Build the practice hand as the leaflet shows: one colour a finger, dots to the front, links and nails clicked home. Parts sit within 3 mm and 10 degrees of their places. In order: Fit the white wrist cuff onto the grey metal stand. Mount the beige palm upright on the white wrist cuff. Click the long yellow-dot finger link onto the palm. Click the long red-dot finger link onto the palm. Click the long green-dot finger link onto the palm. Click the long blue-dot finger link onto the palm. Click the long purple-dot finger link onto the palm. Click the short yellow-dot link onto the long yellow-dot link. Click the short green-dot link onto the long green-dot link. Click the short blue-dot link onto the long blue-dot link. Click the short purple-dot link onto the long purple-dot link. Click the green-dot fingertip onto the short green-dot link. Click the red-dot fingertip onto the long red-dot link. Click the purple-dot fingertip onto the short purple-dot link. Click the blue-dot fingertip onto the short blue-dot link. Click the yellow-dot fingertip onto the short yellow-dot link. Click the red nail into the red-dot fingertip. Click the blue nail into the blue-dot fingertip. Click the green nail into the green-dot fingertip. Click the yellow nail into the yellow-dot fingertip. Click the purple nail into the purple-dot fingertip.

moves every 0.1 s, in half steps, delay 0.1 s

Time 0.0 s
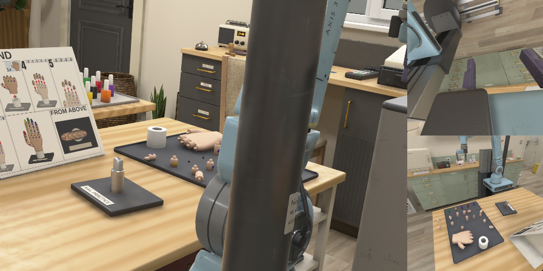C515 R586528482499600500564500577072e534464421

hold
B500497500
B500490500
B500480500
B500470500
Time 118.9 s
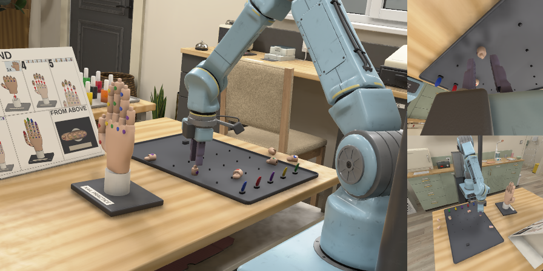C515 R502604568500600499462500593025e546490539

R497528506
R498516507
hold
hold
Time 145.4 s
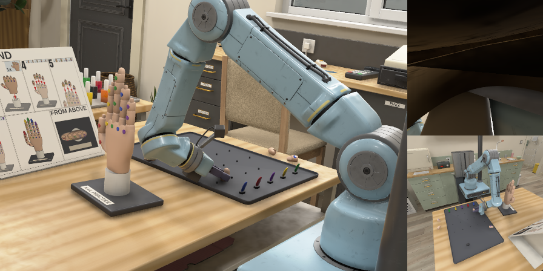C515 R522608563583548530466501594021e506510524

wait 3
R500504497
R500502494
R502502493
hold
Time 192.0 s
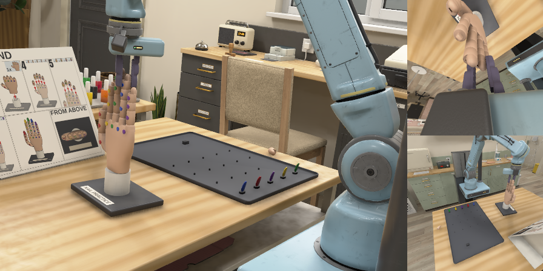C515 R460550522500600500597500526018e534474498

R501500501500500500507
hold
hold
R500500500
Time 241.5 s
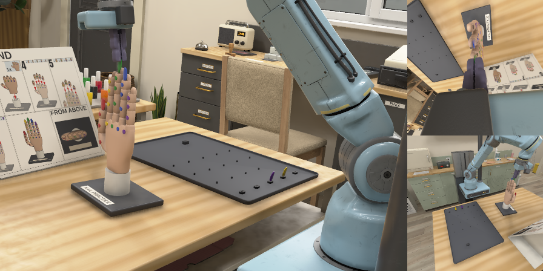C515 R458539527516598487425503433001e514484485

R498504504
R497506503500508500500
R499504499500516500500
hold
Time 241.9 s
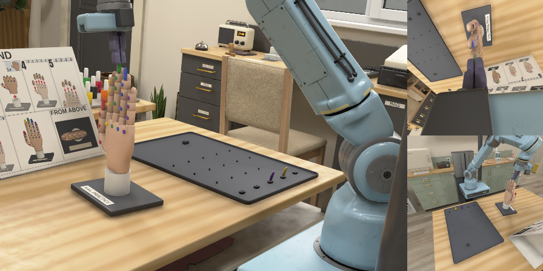C515 R457540527516598486425503434001e514485485

R500502497
R501506499500496500500
R500510500500494500500
R501514501500494500500
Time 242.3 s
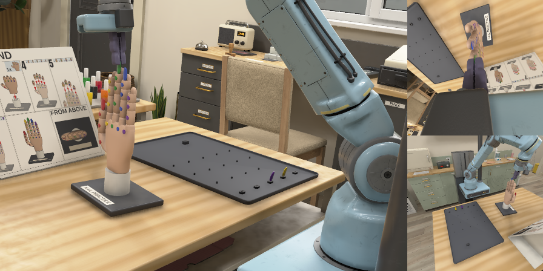C515 R457540527515598486423503437001e514484485

R500518500
R500518500
R500518500500500497500
hold
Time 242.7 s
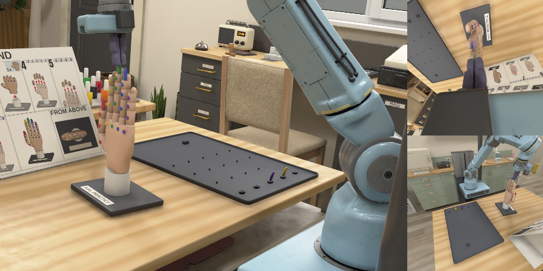C515 R458541527515598486424502435001e514484485

hold
R500510500
R500502500499500499510
R500500500499500499507
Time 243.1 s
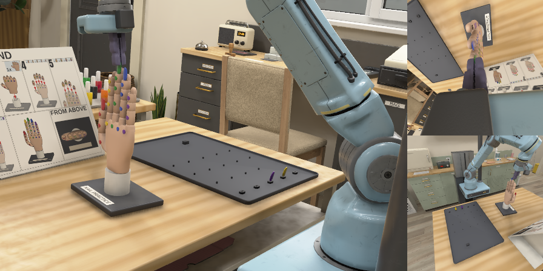C515 R457541527515598486424503435001e514485485

hold
hold
hold
R504500504
R507500507
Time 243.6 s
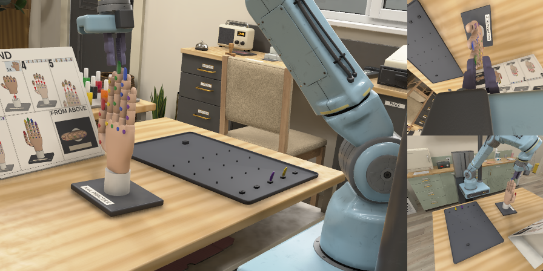C515 R458541527516598486424503435013e514485485

hold
hold
hold
hold
R500486500
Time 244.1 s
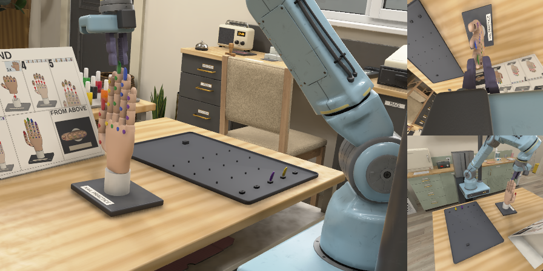C515 R458541528516598486424503435013e514484485

R503470500
R514462506501498501500
R528468515501492501500
R557502530500478503500
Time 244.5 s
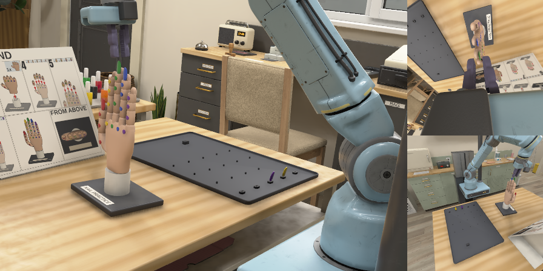C515 R459535529516598486425503434013e516483486

R583540544500464503500
R594558550501454504500
R594564550500450506500
R597568550501448504500
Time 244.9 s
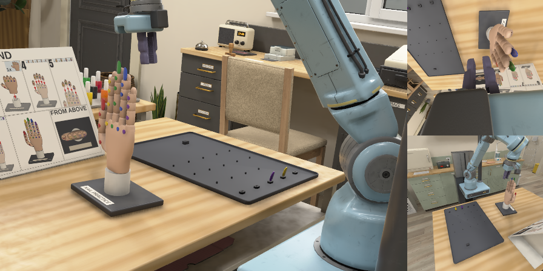C515 R475541537516598491443501418013e526477487

R595566551501448504500
R594566550500448503500
R595568551501448501500
R594568550503448500500
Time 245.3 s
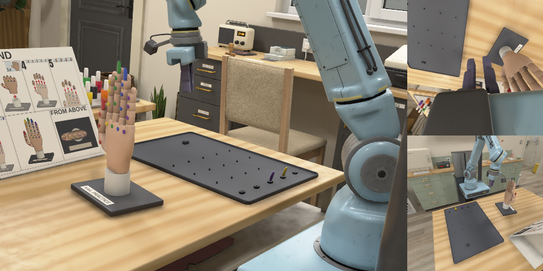C515 R496556548515599497479500402013e535472491

R594568550501448499500
R594568550501448499500
R594568550501448499500
R594568550500448497500
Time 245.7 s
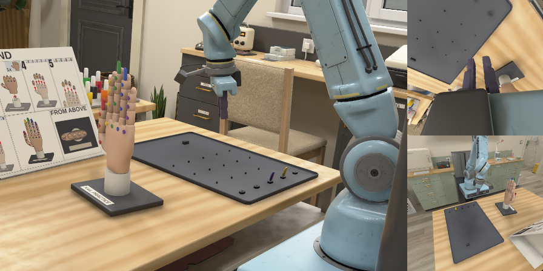C515 R516571559515599504518501402013e539472499

R592568551502448496500
R594568550502448496500
R595568548502448496500
R584562545502456496500
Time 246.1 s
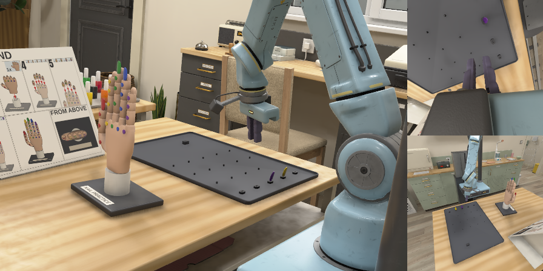C515 R537586570514598511555501416013e542475512

R573554539502468496500
R559542533502480496500
R546530523501490499500
R528520513
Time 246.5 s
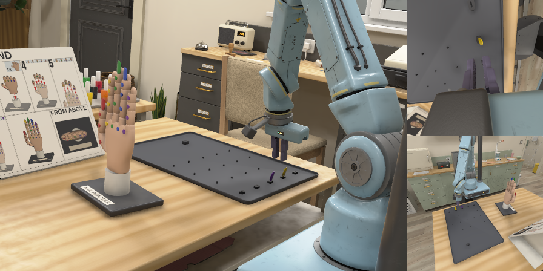C515 R553598579513598515574500433013e548480526

R515510508
R504504504
R501502501
hold
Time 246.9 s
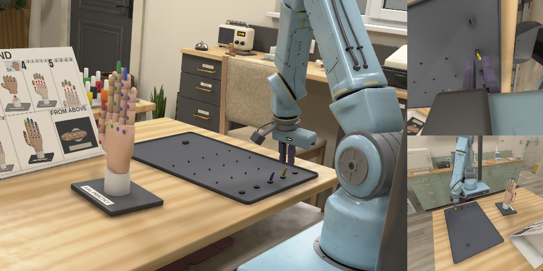C515 R557601581513598515575501434013e550482530

hold
R501508499
R501518499
R500522497
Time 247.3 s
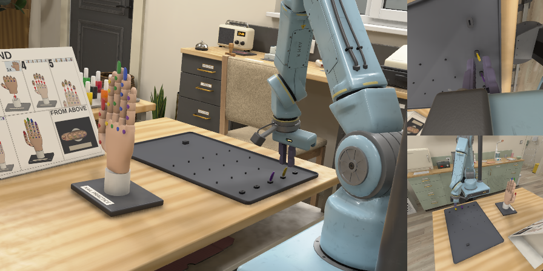C515 R558602581513598515575501434013e550482531

R499516499
R500508500
hold
hold
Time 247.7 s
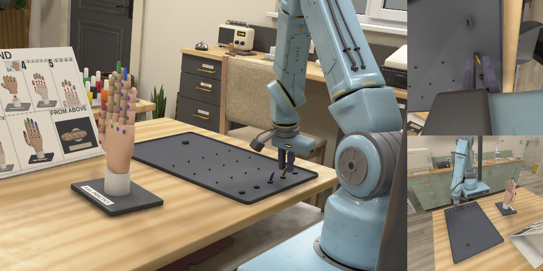C515 R557605581513598515575501434013e549484533

R500500500499500499487
hold
hold
hold
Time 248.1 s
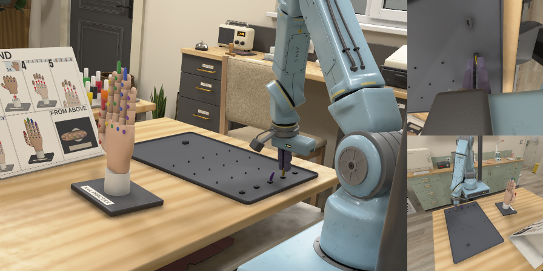C515 R557605581514598515575500434001e549484533

hold
hold
hold
hold
R500488500
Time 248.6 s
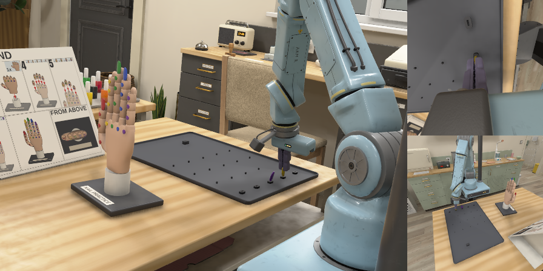C515 R557605581514598515575500434001e549484533

R499474499
R489456494501504501500
R472444487501510501500
R443434473500522503500e485468436
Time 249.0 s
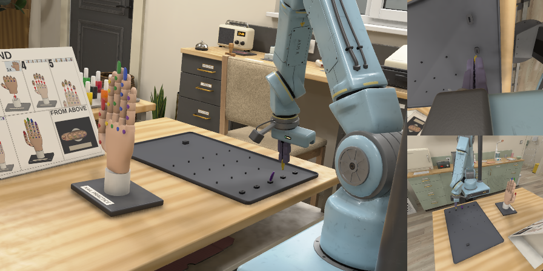C515 R556598580513598515574501432001e549481529

R417432462498536504500e475470425
R404430454498546504500
R400432453497552506500
R397430453497554506500
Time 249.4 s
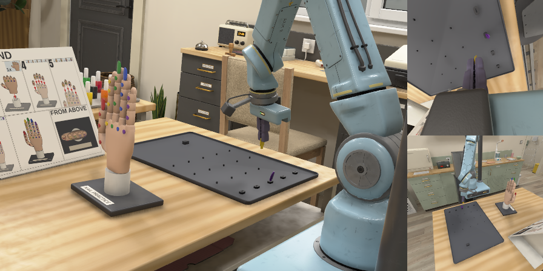C515 R538583572514598511552502414001e544475513

R397432453498554504500
R393432451499554501500
R393434451499554501500
R395434453499554501500
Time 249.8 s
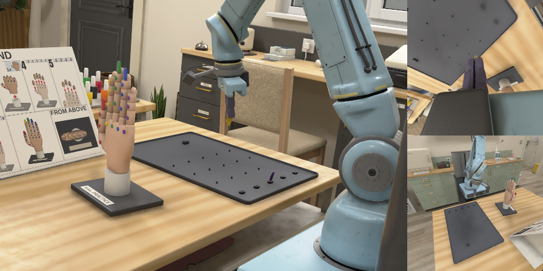C515 R516568561515599503514501401001e539472500

R396434451499554501500
R393436451499554499500
R392436450499554499500
R393436451497554497500
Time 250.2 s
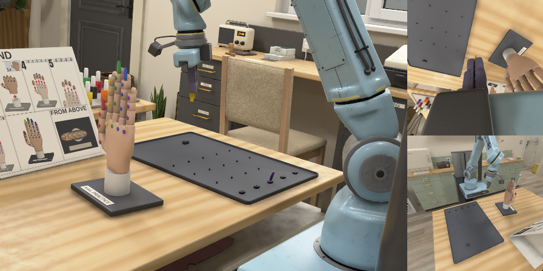C515 R493554550515599497474501403001e533473492

R393436451499554496500
R390438451499554496500
R390440451500554494500
R400448456499544496500
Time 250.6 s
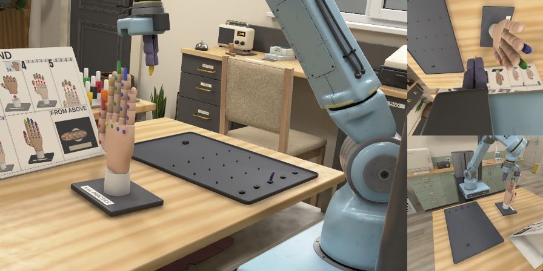C515 R470539539515598490438501421001e523479489

R410462460499532496500
R439494472500518497500
R469528487499508499500
R490532498
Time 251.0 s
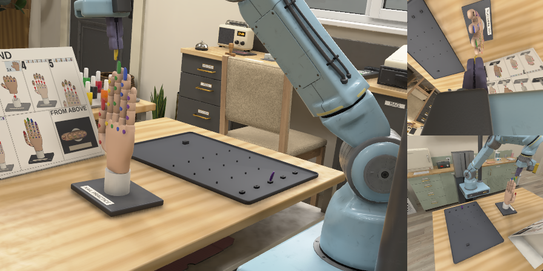C515 R454534532516598486424503435001e512487489

R496522501
R500512500
hold
hold
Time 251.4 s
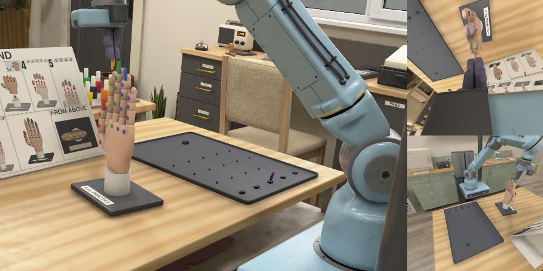C515 R454538531516598486423503436001e510489489

hold
R500508500
R500514500500498500500
R500516500
R499514501503498500500
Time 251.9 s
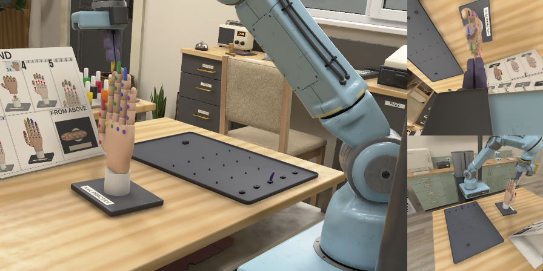C515 R454540532516598486424503436001e510489488

R500512500500494500500
R501510499500490500500
R501506501
R499504501500500500500
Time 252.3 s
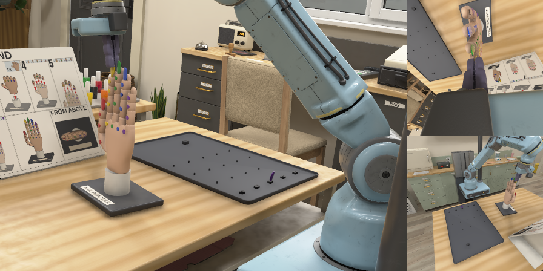C515 R454543532516598487426503432001e509489488

R497504503500508500500
R497502500500516500500
R499502499
R501504499
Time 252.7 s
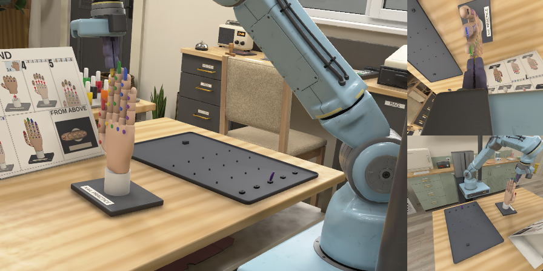C515 R454543532515598486423503436001e509490488

R501506499500496500500
R501508501500492500500
R500512503
R499516501
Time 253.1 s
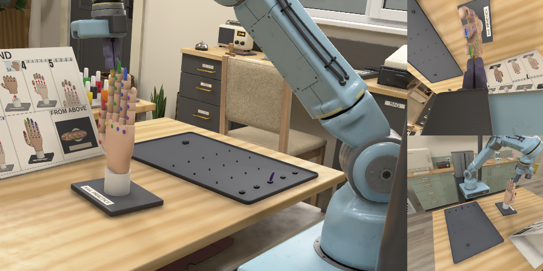C515 R454544531515598486424503435001e509489487

R499518501
hold
hold
R500508500
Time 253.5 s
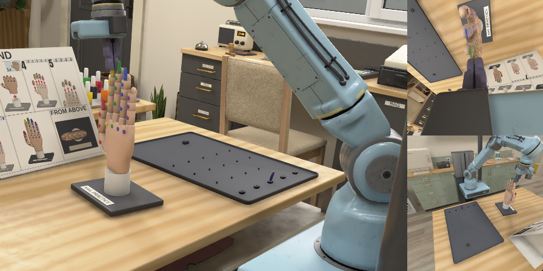C515 R454544532515598486424502435001e509489488

R500500500501500499510
R500498500500500500507
R500498500500500500500
hold
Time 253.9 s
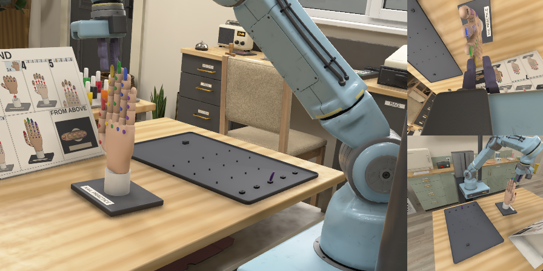C515 R454544532515598486424503435013e509490487

R500500500
R504500504
R507500507
hold
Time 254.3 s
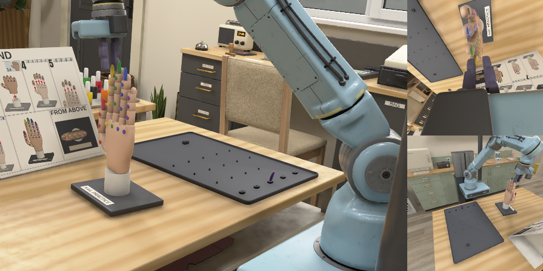C515 R454544532516598486424503435013e509489488

hold
R501500499
hold
R500498500
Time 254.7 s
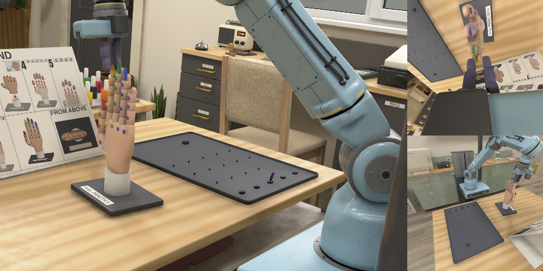C515 R455544532516598486424503435013e509489488

R500486500
R501472501500498500500
R514462506499490501500
R528464510497478503500
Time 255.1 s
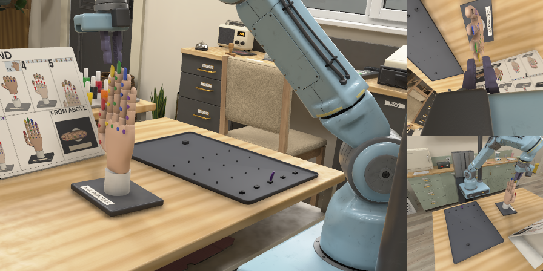C515 R455539533516598487425503434013e510488488

R543488515495460507500
R552514518492444510500
R550526519492438510500
R547524519492434510500
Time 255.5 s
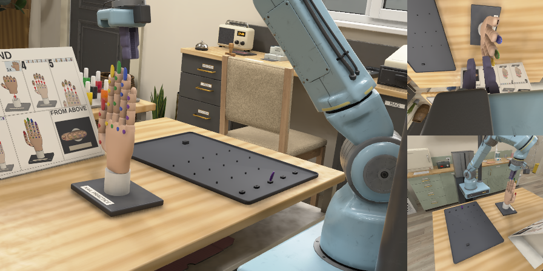C515 R464539536514598487451496413013e518482489

R546524515492432510500
R545526516492434510500
R543524515492436510500
R543526515492434510500
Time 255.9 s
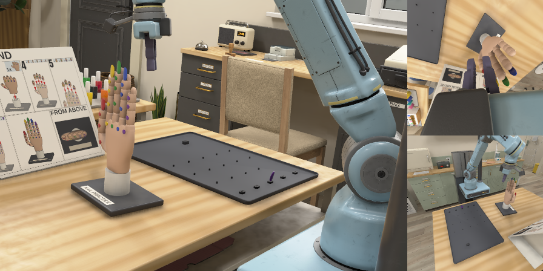C515 R474544540513599489499489401013e526477492

R545526516494434508500
R543526518494434508500
R542524516494434508500
R543526515494432508500
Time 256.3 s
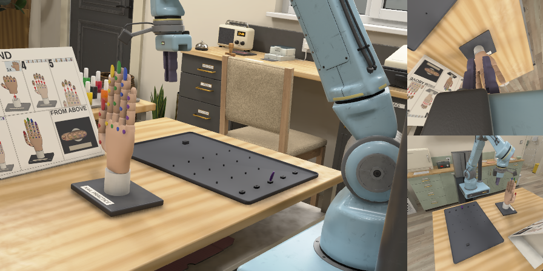C515 R484550543511599490547486413013e533474494

R543526515495434507500
R545526516495434507500
R545526516495432507500
R545528516495432507500
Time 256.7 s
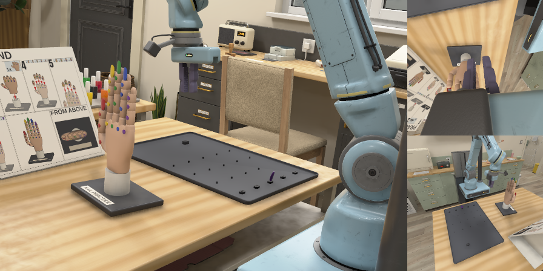C515 R493555547510599492584487447013e540471497

R542528516495432507500
R542526516495434507500
R543526515495434507500
R543526515497434506500
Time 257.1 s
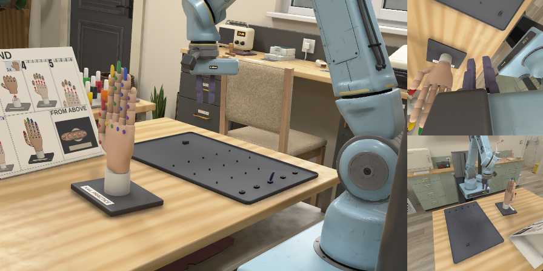C515 R503562550508599493600492495013e545470500

R543526515497434506500
R543526515497434506500
R543526515498434507500
R545528516498432507500
